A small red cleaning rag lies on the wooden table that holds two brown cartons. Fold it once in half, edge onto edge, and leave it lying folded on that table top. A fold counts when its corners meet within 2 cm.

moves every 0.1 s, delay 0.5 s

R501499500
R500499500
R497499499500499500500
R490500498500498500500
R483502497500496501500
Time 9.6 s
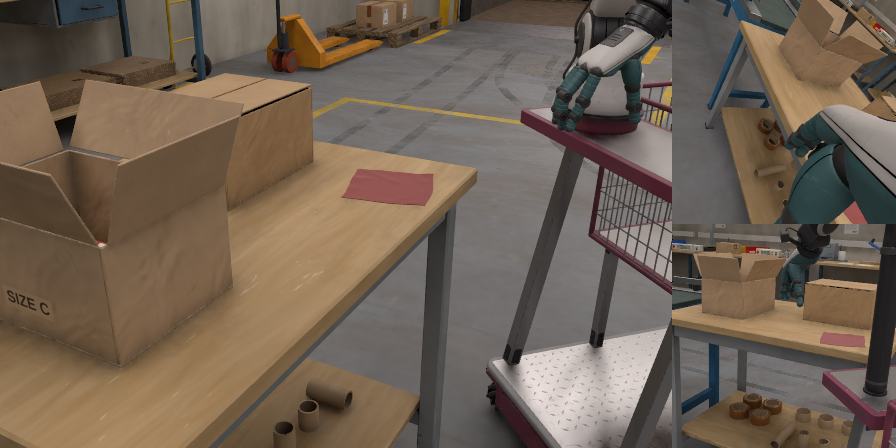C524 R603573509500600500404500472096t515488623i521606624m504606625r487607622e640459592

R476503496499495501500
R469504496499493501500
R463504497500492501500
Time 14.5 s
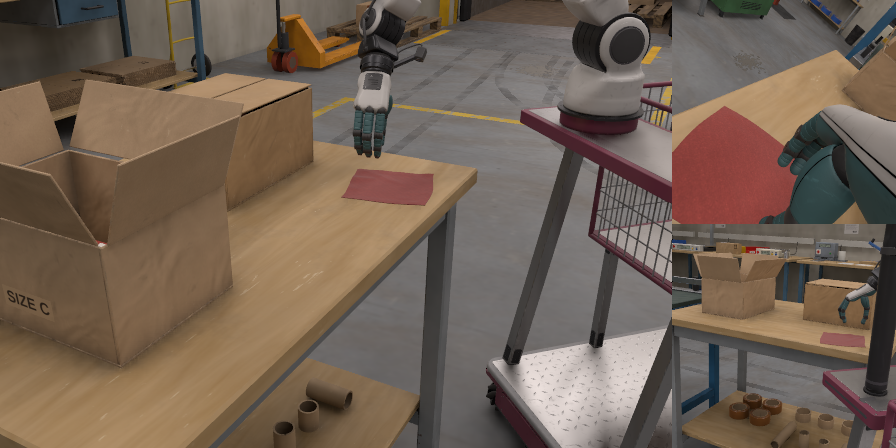C524 R521605574500600500478500402048t515515625i521578626m504578625r488579622e581477607

R503503486
R503503485i500502500
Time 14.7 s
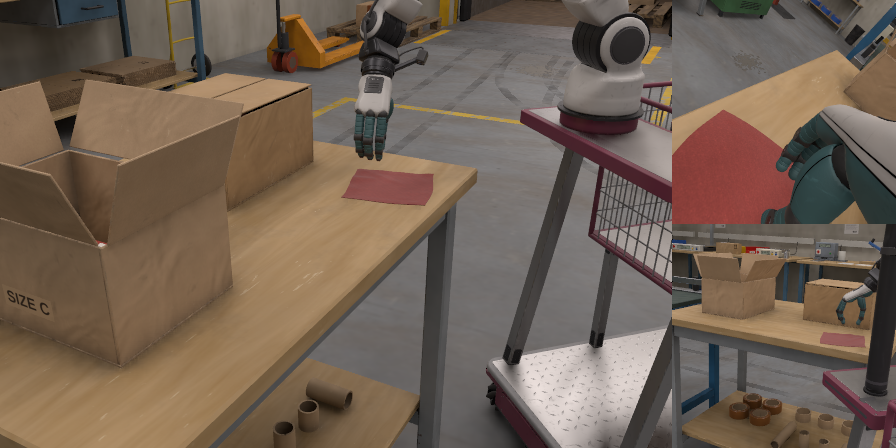C524 R522606571500600500478500402038t515521625i521574626m504574625r488575622e581477605

R503503485
R503503485
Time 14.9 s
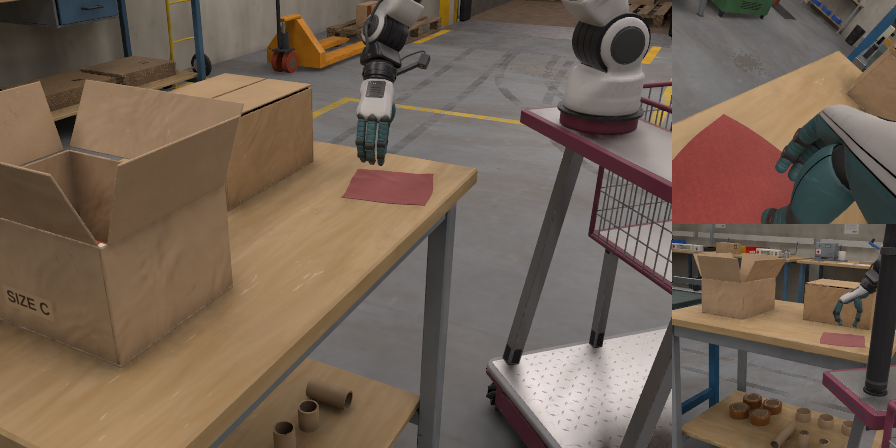C524 R522607568500600500478500402036t515521625i521572626m504572625r488573622e580478604

R503504486
R503504486
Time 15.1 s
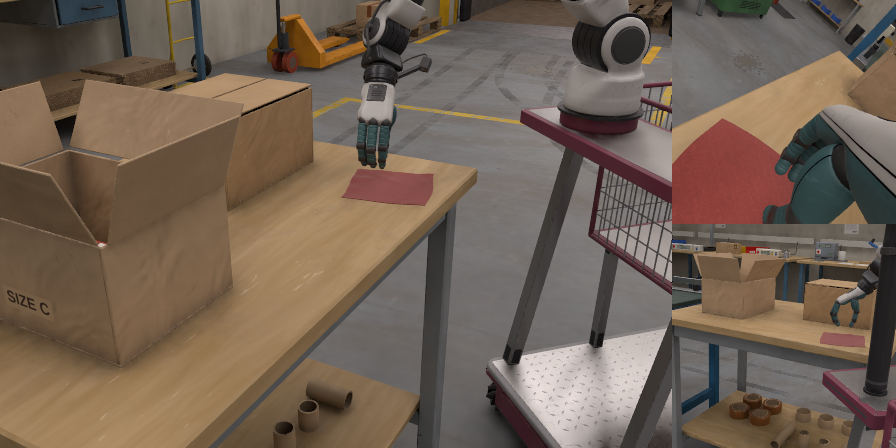C524 R523608565500600500477500403033t515523624i521570625m504571625r488572622e580478603

R503504486
R503505487
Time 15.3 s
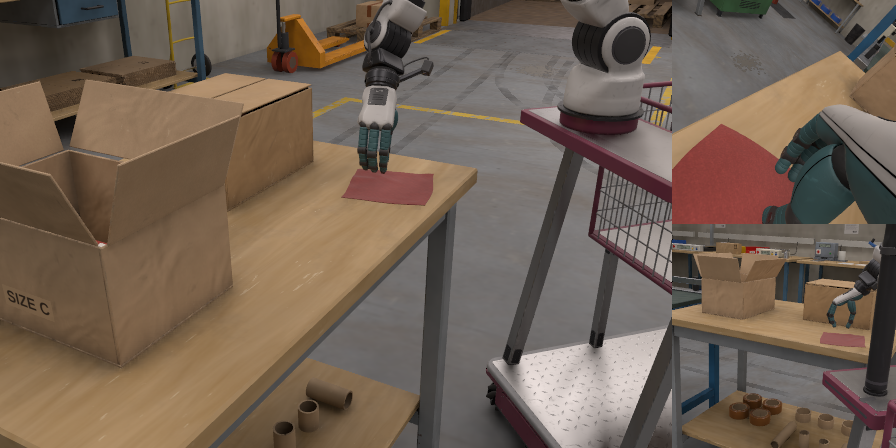C524 R523609562500600500477500403034t515522624i521571625m504571625r488572622e580479602

R503508490
R502511493
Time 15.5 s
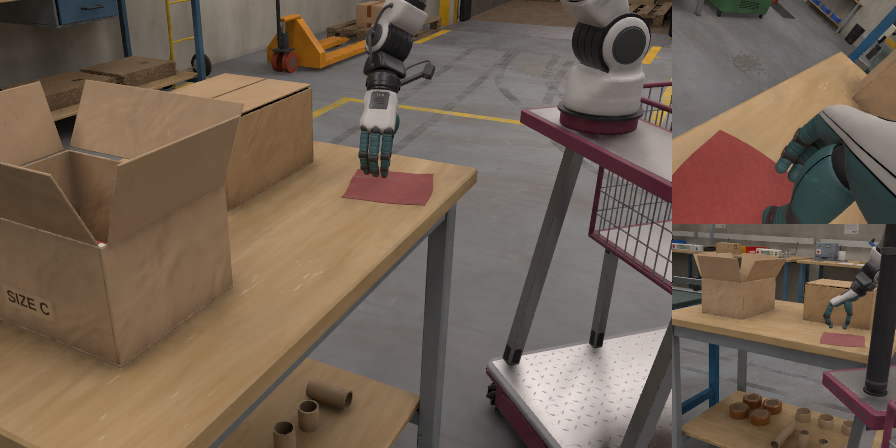C524 R524610559500600500477500403034t515522625i521571625m504571625r488572622e579480600

R501512496
R501512498
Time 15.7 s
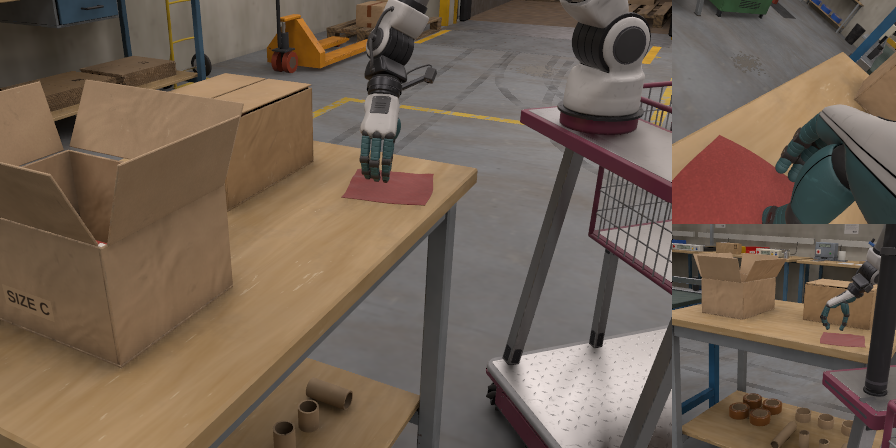C524 R524611556500600500477500403034t515522625i521572625m504571625r488572622e579480599

R501511499
R501507499
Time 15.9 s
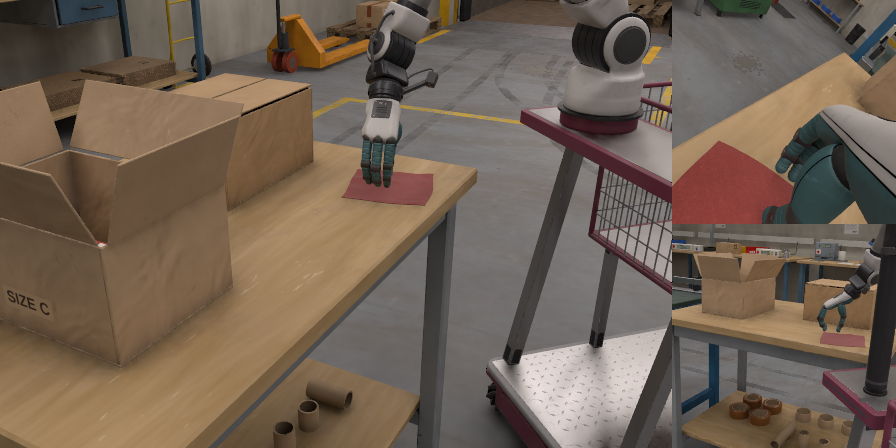C524 R525613553500600500477500403034t515522625i521572625m504571625r488572622e578481598

hold
Rm500501500
